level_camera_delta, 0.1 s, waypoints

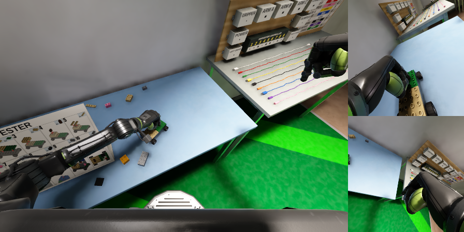R 357 242 303, 0 100 -1, -17 1 99, 0, tips 21 44 81, 17 48 125, 6 43 74, -10 40 66, -23 38 59. L -80 612 390, 27 94 22, -52 33 -78, 0, tips 21 -44 80, 18 -46 124, 6 -43 75, -10 -40 66, -22 -39 60. Base. Head 0 54. Camera 1416, 0 81 59, 100 0 0

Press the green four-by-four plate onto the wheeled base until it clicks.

R500500500t500500500i500500500m500500500r500500500l500500500 L494501507501501500500t500499499i499497501m500500500r500500500l500500500 B500500500 E501499
